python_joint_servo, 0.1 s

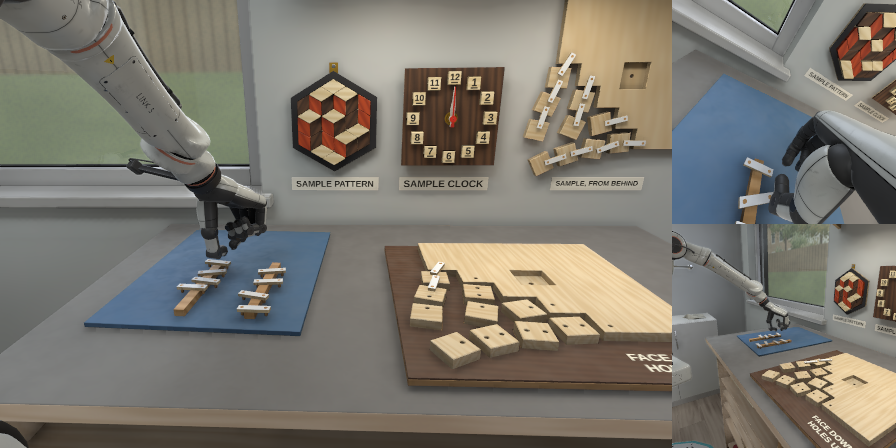R joints 16 19 103 -42 28 45, 691 -211 55, 5 0 -100, 77 -64 4, 6, tips 24 47 155, 25 86 157, 9 62 105, -14 57 94, -30 55 85. Torso joints 524. Base. Camera -145 -185 389, 90 -28 -32, -30 -95 -1
arm.servo_j([0.276, 0.338, 1.799, -0.730, 0.493, 0.785])
arm.gripper.move(0.006)
arm.move_thumb(0.024, 0.047, 0.155)
arm.move_index(0.025, 0.086, 0.157)
arm.move_middle(0.009, 0.062, 0.105)
arm.move_ring(-0.014, 0.057, 0.094)
arm.move_little(-0.030, 0.055, 0.085)
torso.move(0.524)
base.move(0.000, 0.000, 0.000)

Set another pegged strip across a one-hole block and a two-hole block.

arm.servo_j([0.254, 0.375, 1.760, -0.603, 0.473, 0.598])
arm.move_thumb(0.025, 0.047, 0.155)
arm.move_middle(0.009, 0.061, 0.105)
arm.move_little(-0.030, 0.056, 0.084)
